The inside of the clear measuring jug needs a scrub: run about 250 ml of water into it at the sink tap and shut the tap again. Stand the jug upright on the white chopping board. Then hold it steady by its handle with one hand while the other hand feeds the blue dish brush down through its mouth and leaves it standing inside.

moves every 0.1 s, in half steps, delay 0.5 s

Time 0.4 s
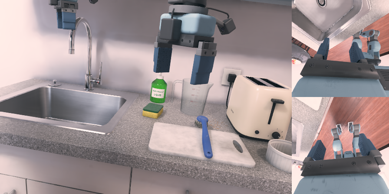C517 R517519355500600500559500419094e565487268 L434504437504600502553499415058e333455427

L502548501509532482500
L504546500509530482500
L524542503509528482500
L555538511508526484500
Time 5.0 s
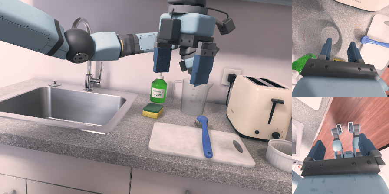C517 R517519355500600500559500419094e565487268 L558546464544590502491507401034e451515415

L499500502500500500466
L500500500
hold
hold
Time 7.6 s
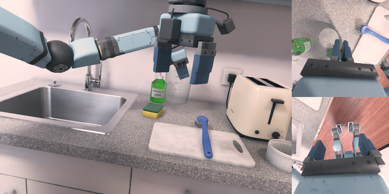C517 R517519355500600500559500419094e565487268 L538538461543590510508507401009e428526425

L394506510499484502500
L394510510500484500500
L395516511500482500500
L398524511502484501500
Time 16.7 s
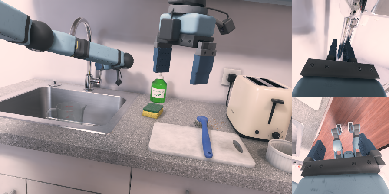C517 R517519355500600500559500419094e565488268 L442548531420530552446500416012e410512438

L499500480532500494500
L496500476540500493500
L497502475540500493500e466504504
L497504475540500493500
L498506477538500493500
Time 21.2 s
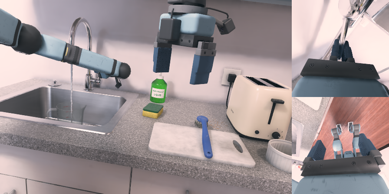C517 R517519355500600500559500419094e565488268 L440549522421510560447538424011e399515439

L506496528463500505500
L506498528463500505500
L506500528465502503500
L504502519476502501500
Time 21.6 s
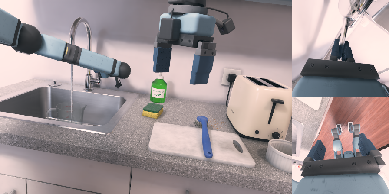C517 R517519355500600500559500419094e565488268 L441548523421514559447531421011e401514439

L502502511488500500500
L503500507496500500500
L502500504
hold
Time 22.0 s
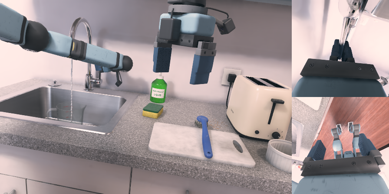C517 R517519355500600500559500419094e565488268 L441548529419526553446505416011e409512438

hold
hold
L502500504498500499527
hold
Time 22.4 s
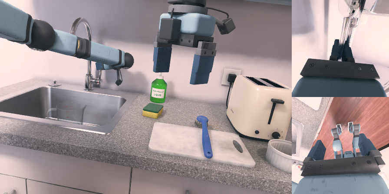C517 R517519355500600500559500419094e565488268 L442548531419530551446497416011e411511438

hold
hold
hold
hold
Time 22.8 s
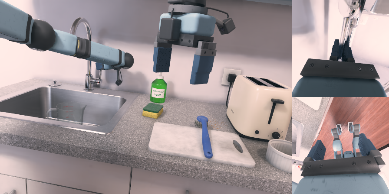C517 R517519355500600500559500419094e565488268 L442548531419530551446497416011e411511438

L503500495500502500500
L522492484503504499500
L539484465504504498518
L531482437505500489500
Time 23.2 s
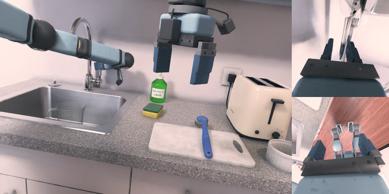C517 R517519355500600500559500419094e565488268 L442548531419530550446497416038e412511437

L507486414502496482500
L486492422500494481500
L477496440499494483500e434494510
L477498450498494485500e446452518
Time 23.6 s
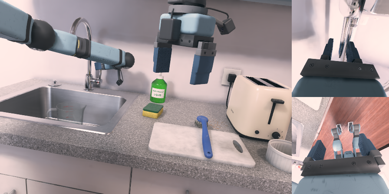C517 R517519355500600500559500419094e565488268 L445547529420530552445498417038e410511438

L474500448498492485500e447422520
L462498430498488477500e436418518
L451500409497486472500e420430510
L445502401494486468500e405448501
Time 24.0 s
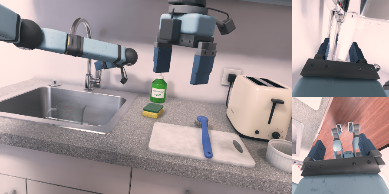C517 R517519355500600500559500419094e565488268 L447544514423538552446506416056e397512440

L445506401496484466500e403472492
L444508405496484466500e404484486
L443510411496484466500
L444512417495484463500
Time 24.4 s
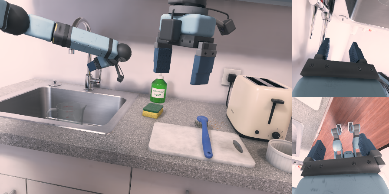C517 R517519355500600500559500419094e565488268 L442544501427549548452512413056e384498444

L445512422495482463500
L444514428497482465500
R502502501500498500462 L444516431497484465500
R512512510504492498500 L447518435495486463500
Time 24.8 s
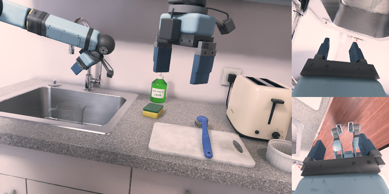C517 R517519355500600500559500419094e565488268 L430545479437566540464521409056e364491442

R525526521508486495500 L447518438495484463500
R538538529512480493500 L452520448497484465500
R547544537513474491500 L459524460497484465500
R551548540514470490500 L467530477497486465500
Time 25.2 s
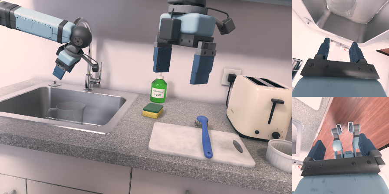C517 R517519355500600500559500419094e565488268 L418547462453582532482526405056e343488436

R548550540515470491500 L472536492497486465500
R548550540515472491500 L480542509496486466500
R549550539515472491500 L486546522496486466500
R547552537514470493500 L492550538497486465500e483500482
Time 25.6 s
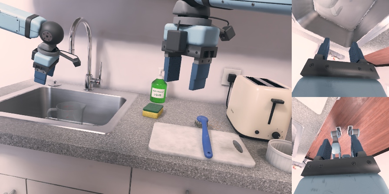C517 R522524359503600505567502426056e565490268 L407551449474593526500527404056e323482425

R545552538515470491500 L498552548498486463500
R543554537515472491500 L500552552497486465500
R541556536515472491500 L498554551497486465500
R541556533515472491500 L501554550497486465500
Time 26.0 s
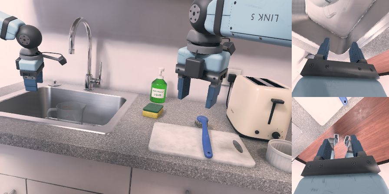C517 R534536369507598519584504445056e565496266 L401560447500598521519521404056e311476414

R537552531514472493500 L499550549497486467500
R529542526510478495500 L497540541500488474500
R518530516508486495500 L499528528500492481500
R509514508 L500514514499496490500
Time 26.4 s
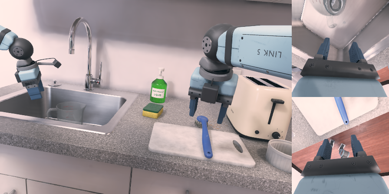C517 R542547376508595529593504463056e565501266 L400570456521596520532513406056e310476413

hold
hold
hold
R502522511 L503518502
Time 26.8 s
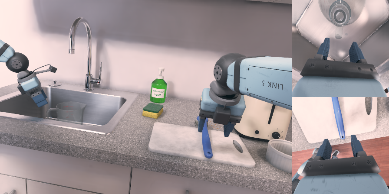C517 R551559384506591540599501484056e563507266 L399582467542588522544501410056e314479417

R504546524500500500488 L508538505
R503558528 L513554506
R504554527 L513558509500500500486
R501546520 L513550506
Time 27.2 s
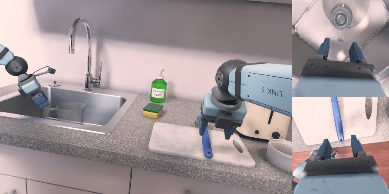C517 R551560384506591542599500485056e563508266 L399583468545587523545500411056e314479417

R502532515 L511538505
R502516508 L511530505
R501506503 L508526505
L503514502
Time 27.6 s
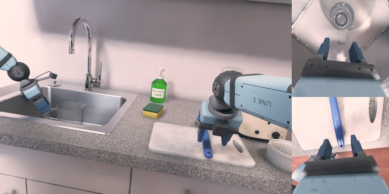C517 R552568388506591542599500485045e560512270 L401590469545587523545500411056e318481421

L500504500
hold
R501498498500500500460 L500500500500500500460
R500500500500500500460 L500500500500500500460
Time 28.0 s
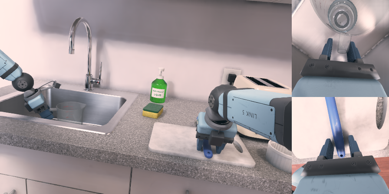C517 R553575392506591542599500485044e556515274 L404600470545587523545500411042e325486426

R500500500500500500460 L500500500500500500460
L500500500500500500476
hold
hold
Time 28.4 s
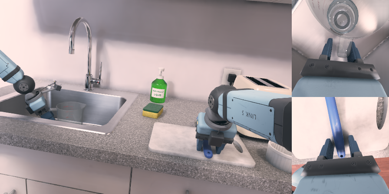C517 R553576392506591542599500485044e556515274 L404602471545587523545500411042e326487427

hold
R500500500500500500472
R500496500 L500496500
R500476500 L499476497
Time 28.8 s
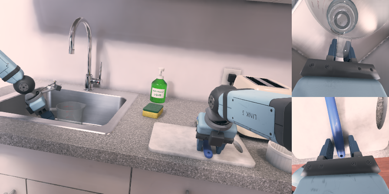C517 R553575392506591542599500485044e556515274 L404602471545587523545500411022e326487427

R500454500 L500454496
R498446499 L500444496
R499452497 L499446494
R500474500 L500466496
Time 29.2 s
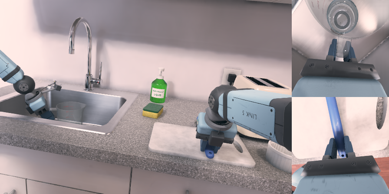C517 R553575392506591542599500485024e556515274 L404602471545587523545500411022e326487427

R500492500
hold
hold
R500472500500508504500 L515476488502502497500
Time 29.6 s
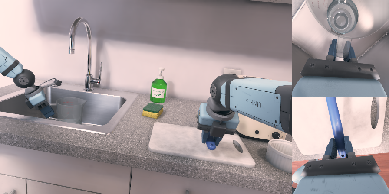C517 R553566392506591542599500485024e558510274 L404593470544587522545500411022e321483423

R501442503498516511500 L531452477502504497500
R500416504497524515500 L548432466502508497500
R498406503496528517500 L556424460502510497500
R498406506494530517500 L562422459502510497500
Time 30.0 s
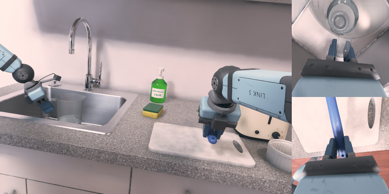C517 R552564392506591541599500485024e559509273 L404590470544587522545500411022e320482422

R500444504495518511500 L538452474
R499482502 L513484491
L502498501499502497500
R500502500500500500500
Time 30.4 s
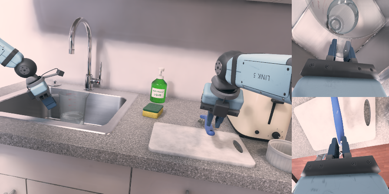C517 R553553392504592540596507474001e560505274 L410582465545587521542500409022e318481421

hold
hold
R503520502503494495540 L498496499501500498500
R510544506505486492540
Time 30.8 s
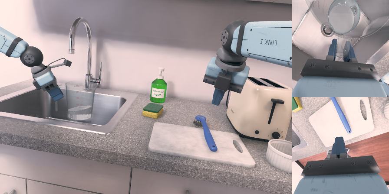C517 R552540393502593536591514461000e560498276 L419572459546587519538501408022e317480420

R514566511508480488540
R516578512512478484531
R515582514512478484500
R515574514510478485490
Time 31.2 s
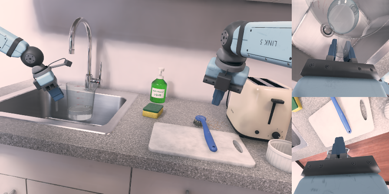C517 R552540393502593536591514461000e560498276 L419572460546587518537500407022e317480420

R510558514506486490500
R506546513503492495500
R505536515502496497500
R503534514
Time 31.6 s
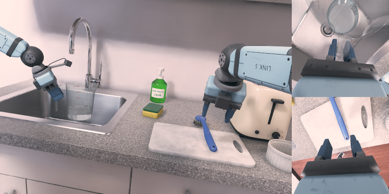C517 R555554396505590543596507474056e558505276 L419572460546587518537500407022e317480420

R502530515
R503524514
R500514507
hold
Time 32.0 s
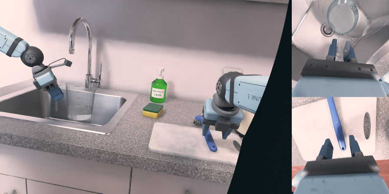C517 R557568399506588548599501486046e555512278 L419572460546587518537500407022e317480420

L501496498
R500498500502500501460
R500498500500500500460
R501500498500500500460
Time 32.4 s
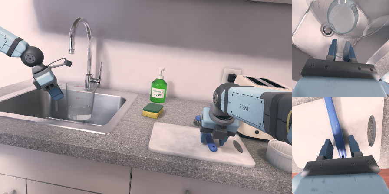C517 R558574402507587548599500487046e552515282 L419572460546587518537500407022e317480420

R500500500500500500462
hold
hold
R500496500
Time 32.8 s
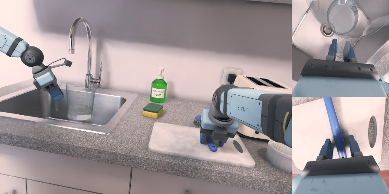C517 R558575403506587549599500487046e551515282 L419572460546587518537500407022e317480420

R500476500
R500454500
R501446498
R501452498
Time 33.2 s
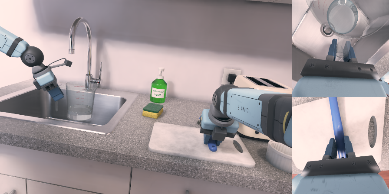C517 R558575403506587548599500487024e551515282 L419572460546587518537500407022e317480420

R500472500
hold
hold
R499470497500508504500 L520478491501504498500
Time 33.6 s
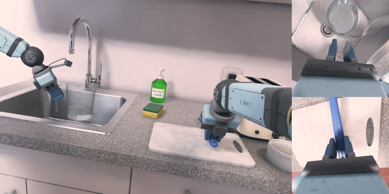C517 R558570403506587548599500487024e553513282 L419572460546587518537500407022e317480420

R498440496499516509500 L540458483501508498500
R498416496499524513500 L558440473500510496500
R497404498496530517500 L568432468500510496500
R497400498495530518500 L575430465502512497500
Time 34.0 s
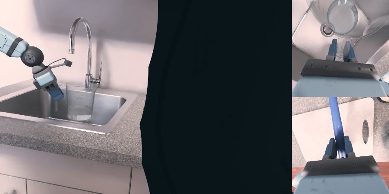C517 R558564403506588548599500487024e554510281 L419572460546587518537500407022e317480420

R493404500495530518500 L579436463502514497500
R492410502495530518500e497462515 L584446461500514496500
R491414503495530518500e494466517 L590456460500514496500
R490420505494532517500 L592472457502514497500
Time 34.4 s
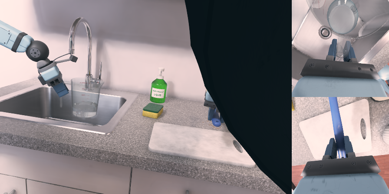C517 R558550402506589546596508472024e556501281 L428562455547587515532500405022e320481422

R488422507494532517500 L596482454502514497500
R485428509495530518500 L596490454499516497500
R484434511496530517500 L596494454499516497500e589520536
R484438514496530517500 L596496454500514496500e597516531
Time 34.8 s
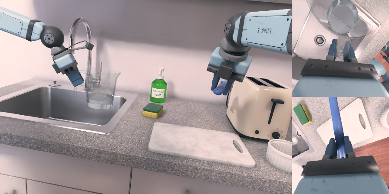C517 R556531402504591541586518453024e556494283 L444551448548587511523500403022e327484427

R481442514495530518500 L596494454500514496500
R480442516495530518500 L594494453499514497500
R479446515495530516500 L594496453499514497500
R479448515495532516500 L596496454500514496500
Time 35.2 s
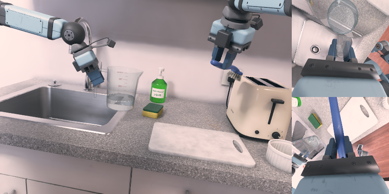C517 R554514404500593536569526433024e554486288 L465547439549587506512500401022e344489436

R480452516496532517500 L593498455500514496500e599514504
R480456516496530517500 L593504455499512497500e600512500
R481464514496530517500 L595512456499510497500e601514494
R484470514495530518500 L592518457500508496500e599520487
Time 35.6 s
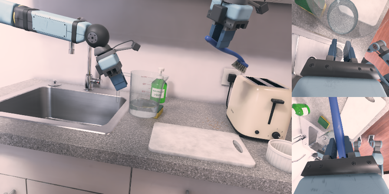C517 R550501407495594533547531418024e549479294 L486547429549587501501500400022e365493443

R486476515495530518500 L585522460500508496500e589522483
R486484515495532516500 L564520470e569516485
R484488514495532516500 L542516482499504497500
R485494512496530517500 L520514491
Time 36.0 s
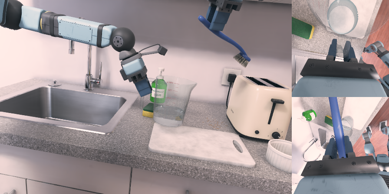C517 R545491411491595530522532408024e543472300 L508548419549587496491500400022e388497444

R488502511495530518500 L505514496
R490508512495530518500 L500508500
R489510514494530517500
R490512512495532516500
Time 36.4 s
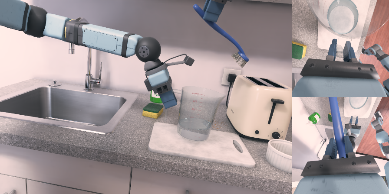C517 R542486414485594530495529404024e537469304 L526553411549587493486500401022e408501441

R491512511496532517500
R491512511495530518500
R490514512495530518500
R489514514494530517500
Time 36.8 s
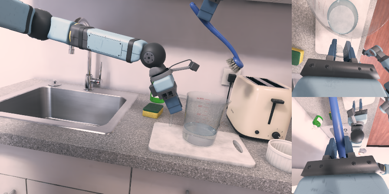C517 R539486417478593530469523408024e533469307 L529556409550586492484500401022e410502440

R492512512495530516500
R494508510497524512500
R497506505497516508500
R498502503500508504500
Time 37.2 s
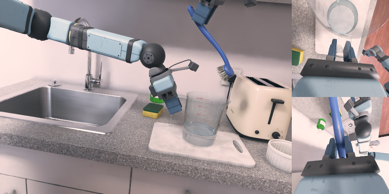C517 R537489419473591532445513418024e531471309 L529556409550586492484500401022e410503440

hold
hold
hold
R501526498
